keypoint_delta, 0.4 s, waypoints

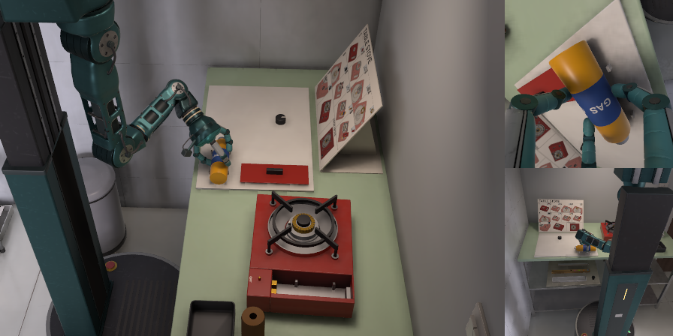R -83 1322 1394, 45 89 -2, -41 23 88, 59, tips 0 -35 151, 38 22 153, -30 17 151. Base. Camera 1370, 0 70 71, 100 -1 0

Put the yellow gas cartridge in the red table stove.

R505474496491509526513491501t500510497i477487493m514492495 B500500500
